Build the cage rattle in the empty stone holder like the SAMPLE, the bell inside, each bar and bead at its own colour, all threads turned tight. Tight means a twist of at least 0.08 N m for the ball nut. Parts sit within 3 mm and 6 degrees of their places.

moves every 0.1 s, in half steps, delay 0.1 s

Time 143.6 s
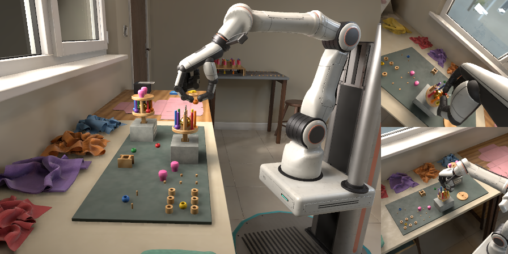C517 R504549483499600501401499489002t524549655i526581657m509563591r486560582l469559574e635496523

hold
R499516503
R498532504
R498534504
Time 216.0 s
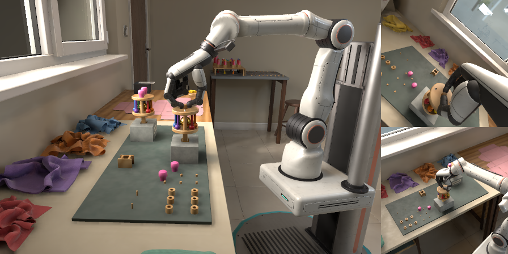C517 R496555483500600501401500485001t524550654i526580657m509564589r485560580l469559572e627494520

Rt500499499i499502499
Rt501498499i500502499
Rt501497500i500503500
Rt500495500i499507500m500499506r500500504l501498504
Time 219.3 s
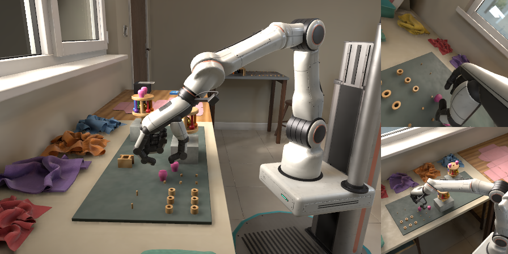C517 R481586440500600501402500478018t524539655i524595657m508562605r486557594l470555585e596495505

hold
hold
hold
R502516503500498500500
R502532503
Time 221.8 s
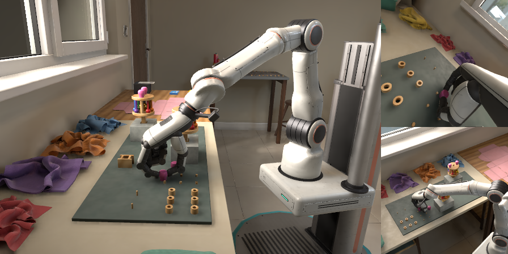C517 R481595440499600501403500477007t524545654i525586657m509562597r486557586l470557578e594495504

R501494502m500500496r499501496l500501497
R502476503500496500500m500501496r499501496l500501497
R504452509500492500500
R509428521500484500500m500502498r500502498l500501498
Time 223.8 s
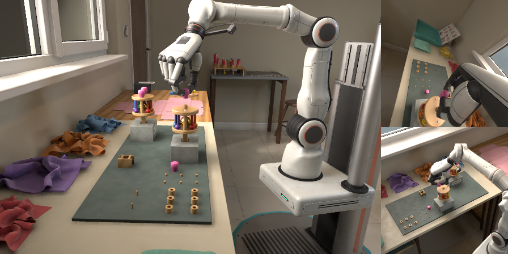C517 R495544475498600501445499417008t524545654i525586657m509564589r486560580l469559572e613493516

R501508502
R501498502
hold
R500500500
R500512500
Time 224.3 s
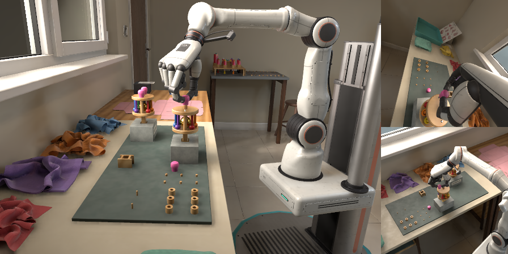C517 R495548475498600501445500417008t524545654i525586657m509564589r486560580l469559572e613493516

R501524502
R501524502
R501516502
hold
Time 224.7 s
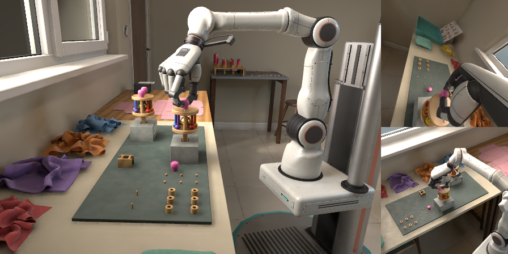C517 R495552475498600501445500417008t524545654i525586657m509564589r486560580l469559572e613493516

R501502502
hold
hold
R501502502500528500500
R501504502500554500500
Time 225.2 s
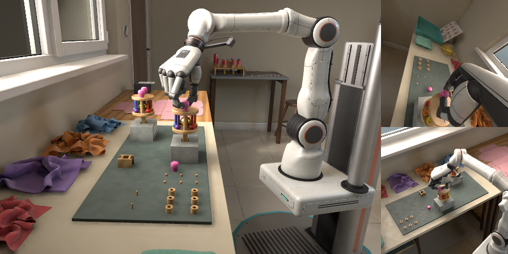C517 R495552475498600501445500417008t524545654i525586657m509564589r486560580l469559572e613493516

R504502502500562500500
R502502503501560502500t502505499i501495498r499501499
R502504503501558502500
R504504502501556502500
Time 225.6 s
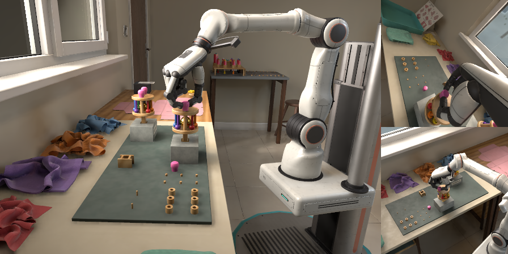C517 R495552475499600501415500447008t524545654i525586656m509564589r486560579l469559572e622493518

R504504502503556501500
R503504501503558501500
R503504501502560499500
R503502501502564499500
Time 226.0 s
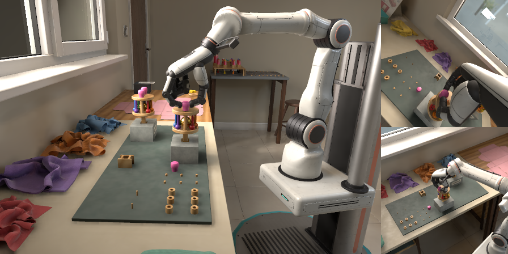C517 R496552475499600501401499486008t525545654i526586656m509564589r485561579l469559572e625494520

R501502502503566501500
R501502502503566501500
R503502501503566501500
R502504499502566499500
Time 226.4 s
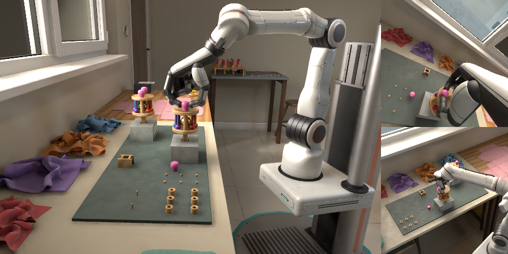C517 R496552475499600501406499533008t525545654i525586656m509564589r485561579l469559572e620493520

R502504499502566499500
R502502499502568496500
R502502499502562496500
R500504500502538499500
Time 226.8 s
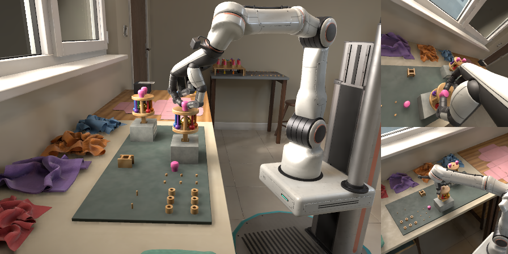C517 R497552475499600501433499574008t525545654i525586656m509564589r485561579l469559572e608493513

R501502502t500503499i500497499
Rt500501500i500499500
R500500500499496498500t500499500i500501500
Rt500499500i500501500
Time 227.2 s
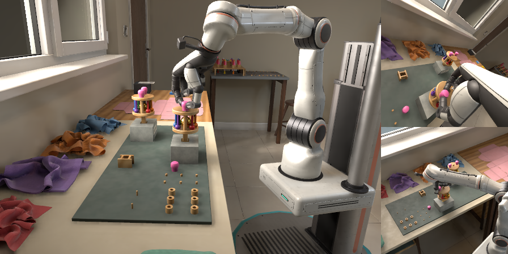C517 R497552475500600502446498584009t525545654i525586656m509564589r485561579l469559572e603493509

R501500502499488498500t500498500i500502500
R499500503499454498500t500497500i500502500
R499498506500422500500t500494500i499507500m500499503r500499502l500499502
R501496504498408501500t500496500m500499508r500499505l501498505
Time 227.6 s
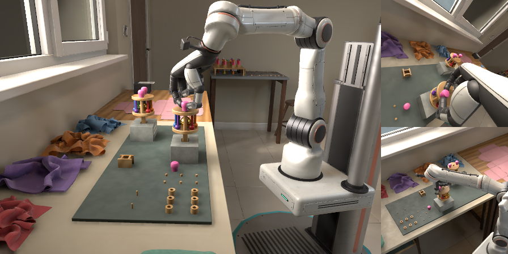C517 R497553474501600501433500575013t525542654i525588656m509564589r485561579l469559572e607493512

R501496502497406502500m500499508r500498505l502496506
R498496501498418504500m500500509r500498509l501498507
R498496501496432505500t499500501m500499507r500500506
R498498501497438502500m500499506r500501505l500500504
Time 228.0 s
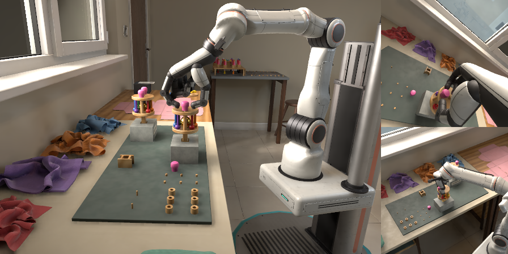C517 R496553475502600502402501518019t525538654i524595656m509563599r486558587l470556579e621493520

R499496503497440502500r500500503
R499496503497442502500l501500502
R498496501497442502500r500499502l501500502
R498498501498442501500r500499502
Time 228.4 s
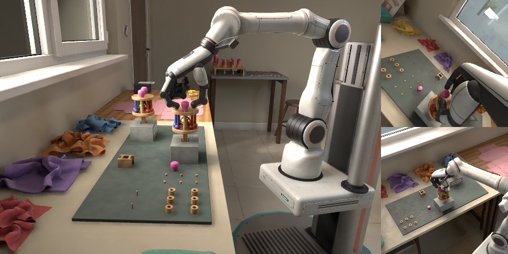C517 R496553475500600502404501473019t524538655i524595657m509562605r486558592l469556583e624494520

R498498501497442499500
R497498499496442501500
R499498498497442499500
R500498500497444499500t500503500i500497500
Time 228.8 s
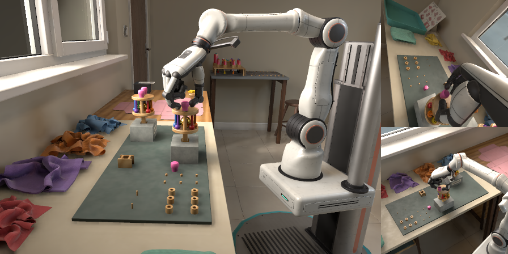C517 R496553475499600502424501435019t524538655i524595657m509562605r486557594l470556585e619493517

R500498500497466499500t501505500i501495500
Ri501495500
R501498502499502498500i500495500
R501500502t500502499i500495500
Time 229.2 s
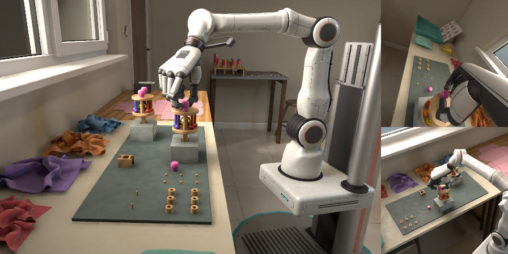C517 R495553474499600501444500417012t524542655i525590657m509562605r486557594l470556585e613493516

R501500502500504500500t500502499i501495500
R500498500500506500500t500498500i500499500
R501498502500524500500t500501499i500498499m500500499r500500499l500500499
R501500502500542500500t500504498i500496498m500500496r500500496l501500496
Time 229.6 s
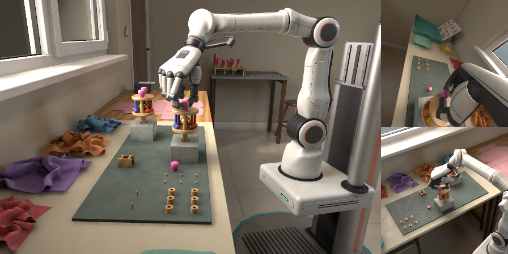C517 R495553474499600501441500419010t525543655i525586657m509562605r486557594l470556585e614493516

R504498502500552500500i501496498m500500495
R504498502501558502500t501506498i501495498m500500495r500500496l501501496
R504498502501558502500t501506499m500500495r500500496l501501496
R503498501501558502500m500500496r500501496
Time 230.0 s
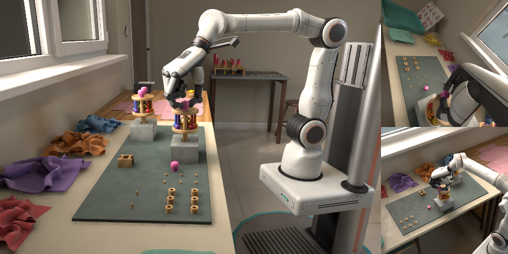C517 R496553475500600501416501445008t524544654i525585656m509562600r486557589l470556580e622493517

R501498502501558502500m500500496r500501496l500501497
R503498501503558501500m500500496r500501496l500501497
R503498501503558501500m500500496r500501496l500501497
R503500501503562501500m500501496r500501496l500501497
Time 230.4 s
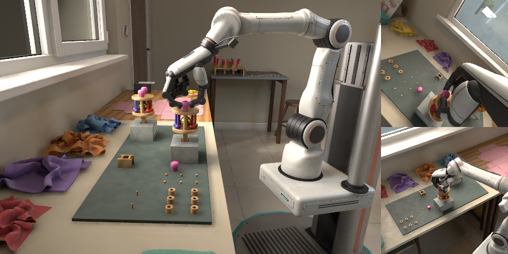C517 R496552475500600500401500486008t524544654i525586656m509562594r486558584l470558576e625494520

R501498502503568501500
R501498502503570501500m500502498r499502498l500501498
R503500501502572499500
R503500501502572499500
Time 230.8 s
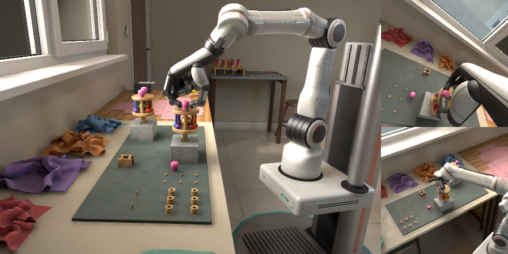C517 R496552475500600500406500534009t524544655i525586656m509563590r486559580l469559573e619493520

R502500499503572498500
R502500499503562498500
R502500499502548496500r500501499
R502498499501530497500t500502499i500498499r500501500
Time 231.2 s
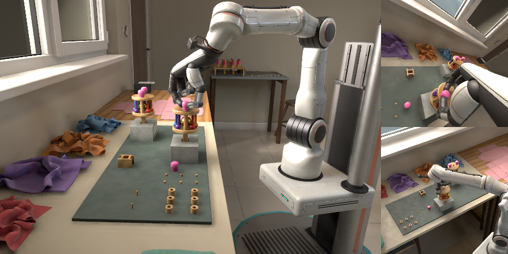C517 R497552475499600500435499576009t524545655i525586657m509564589r486560580l469559572e608493512

Rt500499500i500500499r500499500
Ri500501500r500499500
R501498502501498497500t500498500i500501500
Rt500498500i500502500
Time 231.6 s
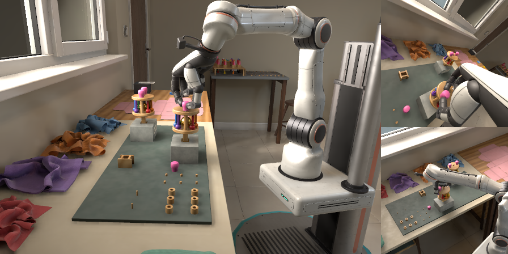C517 R497552474500600501446499584011t524543655i525587657m509564589r486559580l469559572e604493509

Rt500497500i500503500
Rt500495500i499507500m500498506r500500505l500500504
Rt500497500m500497510r500499505l500498504
Rt500499500m500498511r500498510l501497508
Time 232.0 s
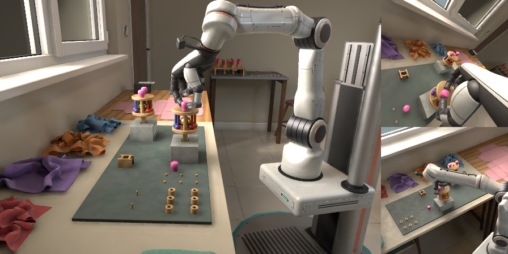C517 R497552474501600501445500584016t524540655i525591657m509563591r486559581l469559573e603493509

Rm499500509l501498504
R501500502500494500500r500499506
R499500503500460500500m500501503r500500503l500500502
R498498504498424501500r500500503
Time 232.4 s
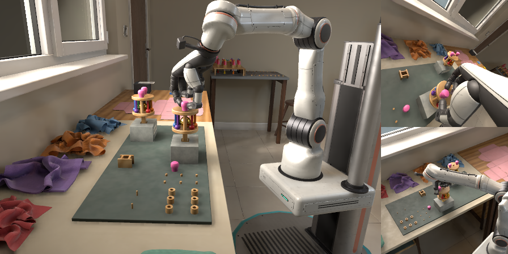C517 R497552474501600501444500583018t524539655i524595657m509561604r486557591l469556579e604493509

R499496506498408501500m500500501l500500502
R499496503498406504500l501500502
R498496501498414504500l501500502
R501496502497426502500l501500502
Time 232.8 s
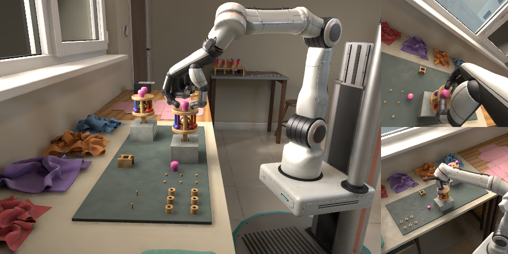C517 R496553475502600502406501535018t524539655i524595657m509562605r486557594l469556582e618493519

R499498503497436502500l500499502
R499498503497440502500
R498498501497442502500
R498498501497442502500
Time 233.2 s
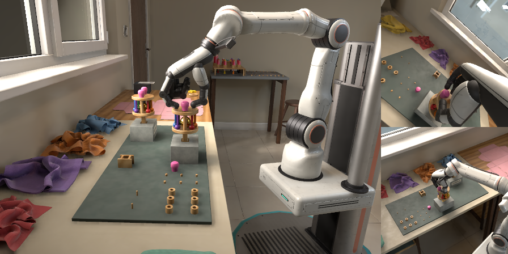C517 R496553475501600502401501484018t524539655i524595657m509562605r486557594l470555585e624494520

R498498501497442502500
R498496501497442502500
R499498498497444499500
R499498498497442499500
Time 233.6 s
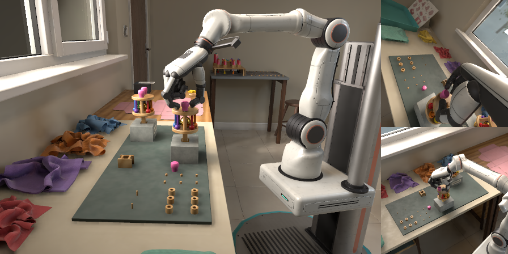C517 R495553475499600502417500444018t524539655i524595657m509562605r486557594l469555585e622493518

R498500501497444499500t500502500i500497500
R498498501497464499500t500505500i500495500
R500500500499488498500i500495500
Ri501494500
